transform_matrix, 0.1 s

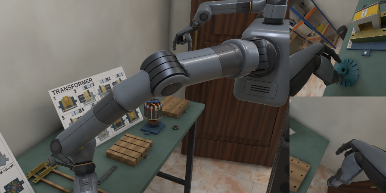R 499 -389 317, 0 0 -100, 99 -15 0, 50, tips 16 1 124, 28 91 126, 6 44 75, -13 40 66. L 427 602 48, 0 0 -100, 70 -72 0, 19, tips 17 -22 124, 26 -71 125, 6 -44 75, -13 -40 67. Base. Camera 16 1016 704, 41 -81 -42, -89 -46 0
right matrix: 0.152 0.988 -0.001 0.499 0.988 -0.152 0.001 -0.389 0.001 -0.001 -1.000 0.317; gripper: 0.050; thumb: 0.016 0.001 0.124; index: 0.028 0.091 0.126; middle: 0.006 0.044 0.075; ring: -0.013 0.040 0.066
left matrix: 0.717 0.697 -0.001 0.427 0.697 -0.717 0.004 0.602 0.002 -0.003 -1.000 0.048; gripper: 0.019; thumb: 0.017 -0.022 0.124; index: 0.026 -0.071 0.125; middle: 0.006 -0.044 0.075; ring: -0.013 -0.040 0.067
base: 0.000 0.000 0.000

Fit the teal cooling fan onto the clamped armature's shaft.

right matrix: 0.152 0.988 -0.001 0.499 0.988 -0.152 0.001 -0.389 0.001 -0.002 -1.000 0.317
left matrix: 0.717 0.697 0.000 0.425 0.697 -0.717 0.004 0.601 0.003 -0.003 -1.000 0.029; middle: 0.006 -0.044 0.074
